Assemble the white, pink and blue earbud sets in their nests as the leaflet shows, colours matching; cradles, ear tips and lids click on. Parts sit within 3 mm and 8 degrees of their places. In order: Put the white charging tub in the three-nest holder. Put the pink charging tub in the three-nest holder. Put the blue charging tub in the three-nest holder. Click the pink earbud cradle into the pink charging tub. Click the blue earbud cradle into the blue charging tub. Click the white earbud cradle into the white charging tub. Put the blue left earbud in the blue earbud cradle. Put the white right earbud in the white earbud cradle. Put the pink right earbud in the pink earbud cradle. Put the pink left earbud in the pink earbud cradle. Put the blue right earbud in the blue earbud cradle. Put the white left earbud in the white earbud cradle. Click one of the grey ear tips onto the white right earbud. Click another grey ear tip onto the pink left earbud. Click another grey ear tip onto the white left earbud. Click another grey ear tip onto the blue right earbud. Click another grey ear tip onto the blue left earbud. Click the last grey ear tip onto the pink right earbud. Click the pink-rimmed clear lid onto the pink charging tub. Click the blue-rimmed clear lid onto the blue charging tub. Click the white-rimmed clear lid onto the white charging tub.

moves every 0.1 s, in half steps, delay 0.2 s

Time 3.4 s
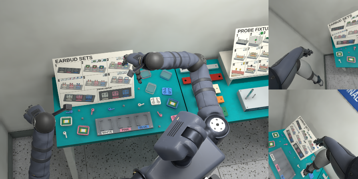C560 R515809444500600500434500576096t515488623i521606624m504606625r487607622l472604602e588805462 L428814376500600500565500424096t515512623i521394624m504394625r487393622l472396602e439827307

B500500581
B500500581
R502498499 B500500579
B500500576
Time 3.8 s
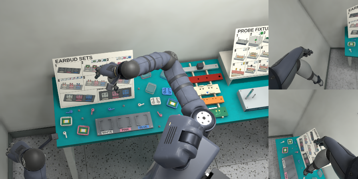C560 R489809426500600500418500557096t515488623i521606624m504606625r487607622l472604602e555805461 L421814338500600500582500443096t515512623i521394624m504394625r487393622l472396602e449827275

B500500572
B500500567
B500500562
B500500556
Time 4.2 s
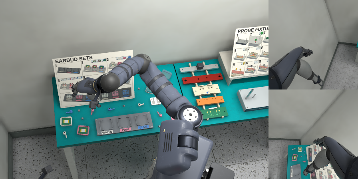C560 R472809407500600500408500540096t515488623i521606624m504606625r487607622l472604602e533805456 L423814308500600500592500460096t515512623i521394624m504394625r487393622l472396602e461827255

R501500502 B500500549
L502498503 B500500542
B500500535
R502500503 B500500527
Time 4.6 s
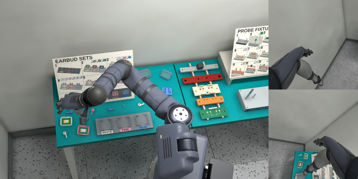C560 R460809388500600500403500523096t515488623i521606624m504606625r487607622l472604602e508805445 L429814282500600500597500477096t515512623i521394624m504394625r487393622l472396602e478827233

L499500503 B500500518
R502500503 B500500509
B504500502
B515500500
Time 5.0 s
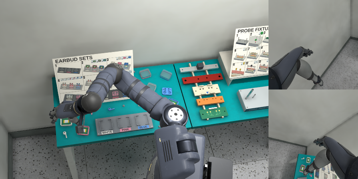C560 R457809381500600500401500517096t515488623i521606624m504606625r487607622l472604602e502805442 L433814274500600500599500483096t515512623i521394624m504394625r487393622l472396602e484827228

B530500500
B543500501
B551500501
B554500501
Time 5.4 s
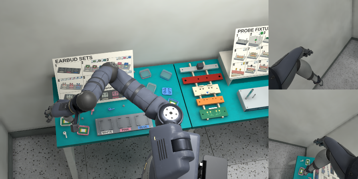C560 R450808383499600500401499517096t515488623i521606624m504606625r487607622l472604602e495805442 L425813275500600500599501483096t515512623i521394624m504394625r487393622l472396602e478827229

B552500501
B544500501
L507496501 B532500501
B517500500
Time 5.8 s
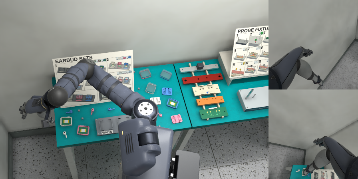C560 R422809387501600500401501516096t515488623i521606624m504606625r487607622l472604602e468805447 L399814279501600500599499484096t515512623i521394624m504394625r487393622l472396602e451827233

B505500497
B500500491
B499500481
L499500503 B499500470
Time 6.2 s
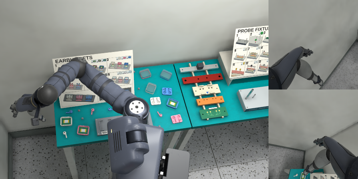C560 R419809388500600500402500517096t515488623i521606624m504606625r487607622l472604602e464805448 L395814281500600500598500483096t515512623i521394624m504394625r487393622l472396602e446827235

R494504506 B500500461
R498502505 L497500506 B500500453
B500500445
B500500438
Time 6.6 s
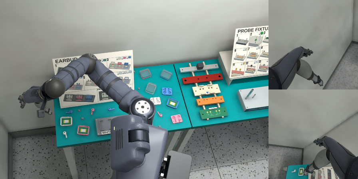C560 R424809399500600500404500526096t515488623i521606624m504606625r487607622l472604602e473805453 L390814294500600500596500474096t515512623i521394624m504394625r487393622l472396602e439827242

L503498501 B500500433
R499500503 B500500428
R499500503 B500500424
L501500502 B500500422
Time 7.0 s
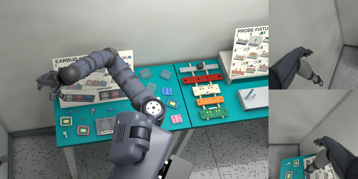C560 R439809419500600500410500544096t515488623i521606624m504606625r487607622l472604602e496805463 L385813323500600500590500456096t515512623i521394624m504394625r487393622l472396602e423827261

B500500420
B500500420
B500500421
L500500500 B500500423
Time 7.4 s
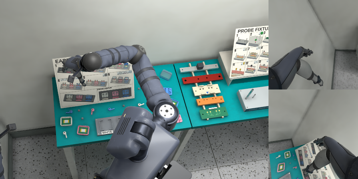C560 R465809443500600500426500567096t515488623i521606624m504606625r487607622l472604602e535805469 L387814365500600500574500433096t515512623i521394624m504394625r487393622l472396602e405827298

B500500425
B500500430
B500500436
B500500443
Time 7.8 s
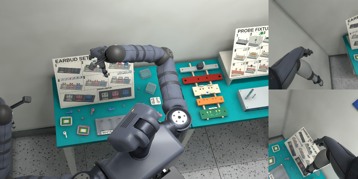C560 R487809455500600500441500581096t515488623i521606624m504606625r487607622l472604602e558805467 L395814395500600500559500419096t515512623i521394624m504394625r487393622l472396602e401827322

L498500497 B500500450
L498500497 B500500458
B500500466
R497500499 B500500476
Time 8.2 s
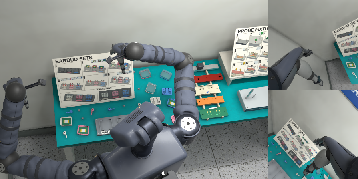C560 R510809462500600500456500590096t515488623i521606624m504606625r487607622l472604602e584805460 L408814419500600500544500410096t515512623i521394624m504394625r487393622l472396602e400827350

L498500497 B500500486
R496500497 B500500495
hold
hold
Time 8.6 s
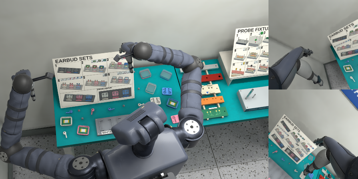C560 R516809463500600500461500592096t515488623i521606624m504606625r487607622l472604602e590805457 L412814425500600500539500408096t515512623i521394624m504394625r487393622l472396602e401827357

hold
hold
hold
Ri499500500m500491500r500498500
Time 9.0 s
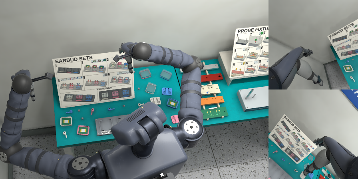C560 R515809463500600500461500592096t515488623i521606624m504606625r487607622l472604602e590805457 L412814425500600500539500408096t515512623i521394624m504394625r487393622l472396602e401827357

Ri497500500m500470494r500475500l501490505
Ri495500500m501447474r501445484l504460505
Ri495500500m502450453r502441459l507438483
Rm502470457r502462446l506448456
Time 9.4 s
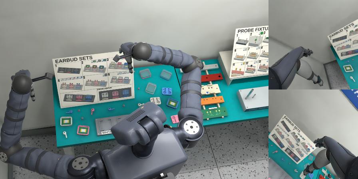C560 R515809463500600500461500592086t515488623i518605624m504573618r488578620l473589609e590805457 L412814425500600500539500408096t515512623i521394624m504394625r487393622l472396602e401827356

Rr501488462l503476456
Rr501499484l500498474
Rm500500498l500501494
Rr500500499l501500498
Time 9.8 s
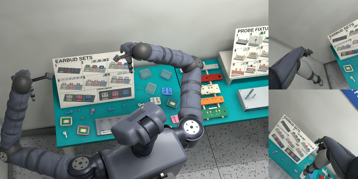C560 R515809463500600500461500592072t515488623i515605624m506543575r490540567l478538563e590805457 L412814425500600500539500408096t515512623i521394624m504394625r487393622l472396602e401827356

Rr500500499l501500498
Li499500500m500505500r500501500
Li497500500m500529496r500518501l500505503
Li496500500m501553477r501547490l503533506
Li495500500m502552460r502562461l507560489
Lm502531456r502544450l507557460
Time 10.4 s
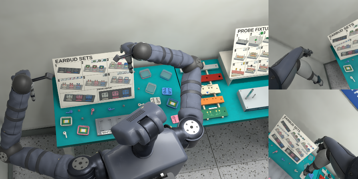C560 R515809463500600500461500592072t515488623i515605624m506544574r490540566l479539560e590805457 L412814425500600500539500408093t515512623i519394624m504413624r488405623l472399604e401827357

Lm501511472r501517458l502529455
Lr501502480l501506472
Lm500501496
Ll501500498
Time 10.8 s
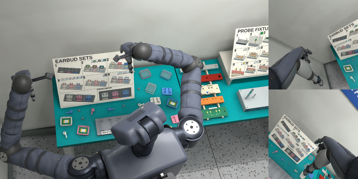C560 R515809463500600500461500592072t515488623i515605624m506544574r490540566l479539560e590805457 L412814425500600500539500408072t515512623i515395624m506456577r489459570l478462567e401827357

R502502499t500504501i500491502 L502502499t500496501i500509502r500500499l501499496
R512514500500504500500t500512502i500483502e520498498 L505516502500502500500t500488502i500517502e496502484
R523530501500508500500i500484501e543494494 L511534503500504500500i500516501e489502465
R540550503500512500500t500513500i500495500e568492487 L519560505500506500500t500487500i500505500e486500446
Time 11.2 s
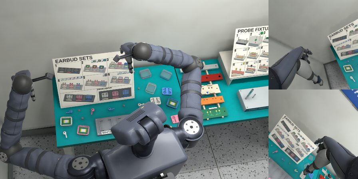C560 R516810463500600500461500592067t515490624i515600625m506544574r490540566l479539560e590805457 L412814425500600500539500408067t515510624i515400625m506457574r490460567l479461561e401827356

R554568502500516500500t500509500i500497500e587490479 L526582506500508500500t500491500i500503500e486504434
R561578502500518500500t500505500i500492500m500500499r500500499l500500499e590492472 L531592506502510499500t500495500i500508500m500500499r500500499l500500499e495516441
R564580503500518500500t500501500i500498500m500500501r500501500e578512472 L532596507502510499500t500499500i500502500m500499500r500501500l500501500
R562582504498520501500t500508500i500493500m500500499r500500499e569528473 L532598507500510500500t500491500i500507500m500500499r500500499l500500499
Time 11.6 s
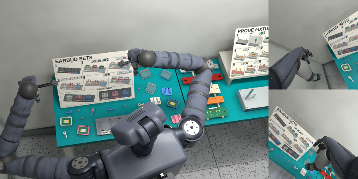C560 R527824463500600500473500596044t515506625i515586626m506544574r490540566l479539560e609803453 L417831426500600500533500406044t515494625i515414626m506457574r490460566l479461560e398829343

R562584504498520501500t500501500i500503500m500500501r500500501 L530600508500510500500t500499500i500497500m500500501r500500501l500500501
R562584504500520500500 L530598508502510499500e517548477
R564584503500520500500 L532598507502510499500
R564582503500518500500 L532598507500510500500
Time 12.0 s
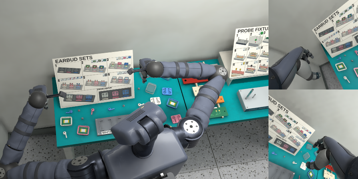C560 R539840464500600500485500599040t515509625i515584626m506544574r490540566l479539559e620808448 L423851428500600500527500404039t515491625i515416626m506457574r490460566l479461560e400835338

R563582502500518500500i500501500 L530598508500510500500i500499500l500500499
R564582503500520500500 L530598508500510500500
R562582504500520500500 L529598507500510500500
R562582504499520498500 L532596507502510499500
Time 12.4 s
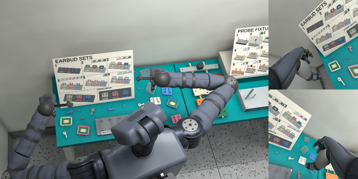C560 R555861465499600500502500600044t515507625i515587626m506544575r490540566l479539559e636816436 L431875430500600500518500402043t515493625i515413626m506457575r490460567l478461560e405847334

R564582503501520497500 L532596507502508499500
R564584503502520499500 L527588508500508500500
R564584503500520500500 L524578505500508500500
R564582503500520500500 L518558504500506500500
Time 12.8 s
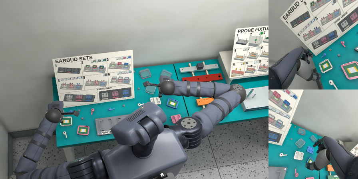C560 R567877465500600500515500599044t515507625i515587626m506544575r490540566l479539559e642818430 L437894431501600500512500401044t515493625i515413626m506457575r490460567l478461559e409854333

R561580502500518500500 L511536503
R557574503500516500500 L505516502503502501500
R549566502500516500500
R536548503502512499500 L500500500500500500500
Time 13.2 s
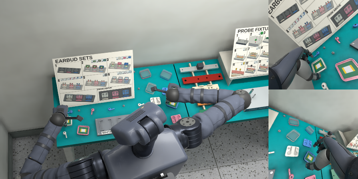C560 R582897466500600499530501595044t515507625i515587626m506544575r490540566l479539559e648820422 L440905432500600500508500400044t515493625i515413626m506457575r490460567l478461559e413860332

R523530501502508499500
R510514501
hold
hold
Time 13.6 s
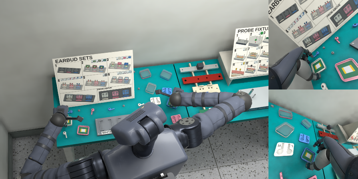C560 R588905466500600500537500593044t515507625i515587626m506544575r490540566l479539559e648821421 L440905432500600500508500400044t515493625i515413626m506457575r490460567l478461559e413860332

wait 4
L499510498
L496520497500498500500
L497526499
L499526498
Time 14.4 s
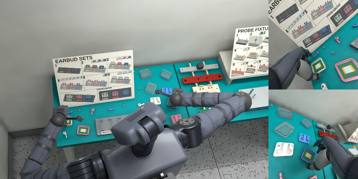C560 R587905466500600500537500593044t515507625i515587626m506544575r490540566l479539559e648821421 L440906432500600500508500400044t515493625i515413626m506457575r490460567l478461559e413860332

L499520498
L500512500
hold
L500502500
